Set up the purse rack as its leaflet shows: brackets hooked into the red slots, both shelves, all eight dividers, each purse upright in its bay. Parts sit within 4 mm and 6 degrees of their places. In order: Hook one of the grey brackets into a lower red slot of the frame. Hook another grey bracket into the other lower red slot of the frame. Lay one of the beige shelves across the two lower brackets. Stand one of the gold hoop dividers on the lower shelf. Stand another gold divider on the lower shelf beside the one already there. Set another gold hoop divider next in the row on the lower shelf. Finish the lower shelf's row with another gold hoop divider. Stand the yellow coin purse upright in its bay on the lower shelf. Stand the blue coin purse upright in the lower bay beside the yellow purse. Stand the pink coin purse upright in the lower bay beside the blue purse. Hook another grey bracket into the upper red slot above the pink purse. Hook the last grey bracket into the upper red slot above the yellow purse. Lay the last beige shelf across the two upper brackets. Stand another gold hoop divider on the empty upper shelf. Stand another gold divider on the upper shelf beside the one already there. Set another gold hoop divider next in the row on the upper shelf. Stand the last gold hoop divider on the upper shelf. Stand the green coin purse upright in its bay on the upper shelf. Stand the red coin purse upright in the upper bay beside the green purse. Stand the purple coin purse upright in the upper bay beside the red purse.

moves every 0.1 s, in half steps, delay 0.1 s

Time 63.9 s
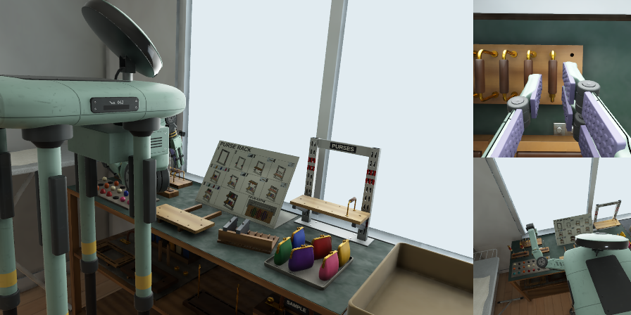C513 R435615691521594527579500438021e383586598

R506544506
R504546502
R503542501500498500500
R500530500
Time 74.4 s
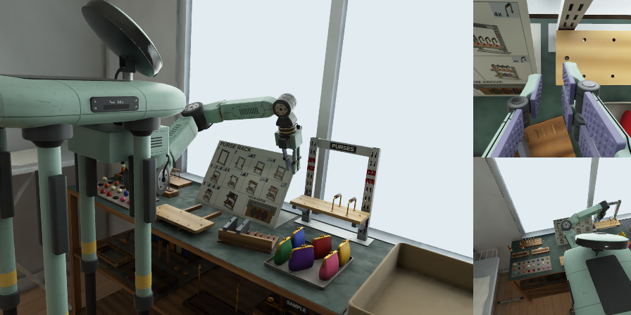C513 R556583578524594526578498438021e462545601

R406502561e403520530
R409502561e404526524
R410504563e404528517
R410506563e402528511
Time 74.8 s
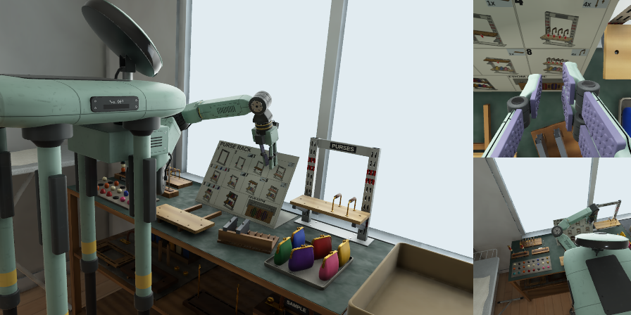C513 R536583590523594526578498438021e440549607

R410506563e406530506
R413508564e407534500
R412510566501498502500e409536495
R414510565
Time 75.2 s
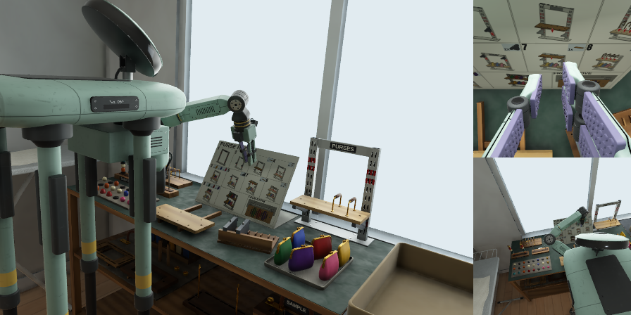C513 R516584604523594526578498438021e419556608

R415510567e409520478
R414514570499500503500e409504466
R414514570
R417514570
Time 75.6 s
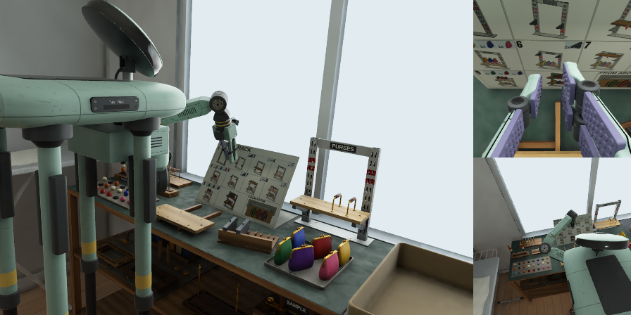C513 R500586616523594527578498438021e399561603

R421516570
R421518573
R421520573
R424522573
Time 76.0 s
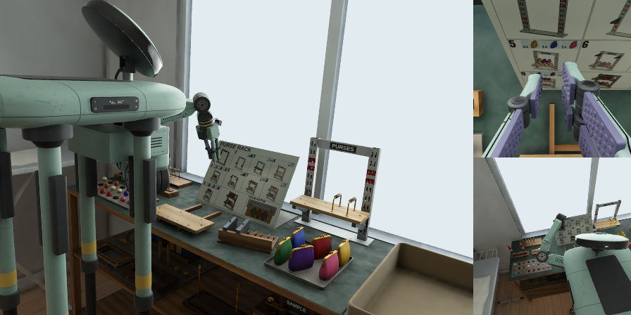C513 R479590633522594526578499438021e385568598

R424522578
R427522576
R428524577
R430528579
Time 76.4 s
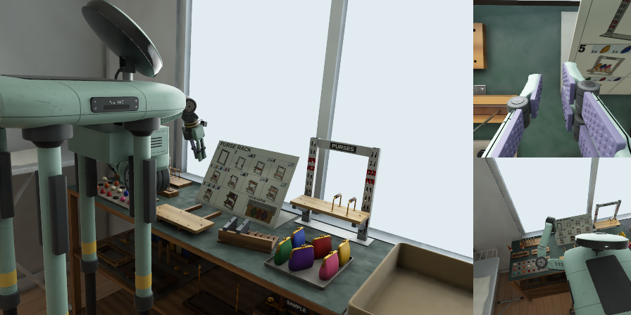C513 R463595649522594526578498438021e378575593

R434528578
R433530581
R435532583
R441534581
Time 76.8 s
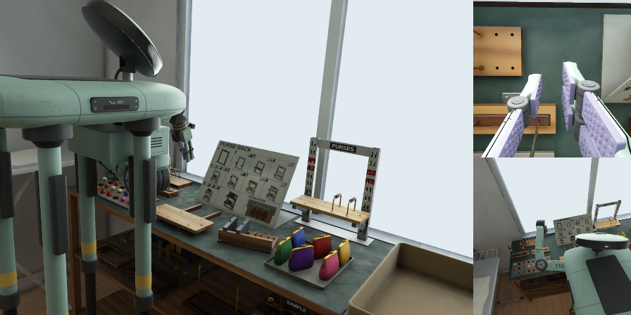C513 R448601667522594526578498438021e376579592

R443538585502498503500
R448538586
R456534579
R464528566
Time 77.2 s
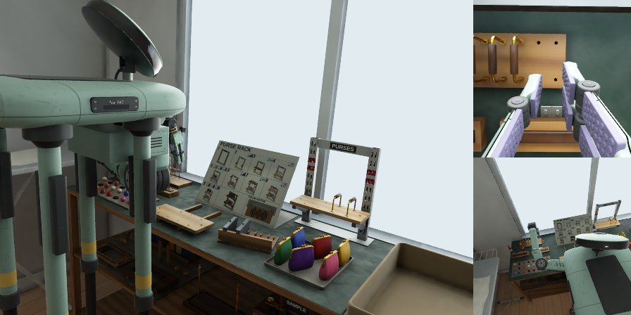C513 R435609684521594526579499438021e379581595

R474520545
R489512526
R497504514
hold
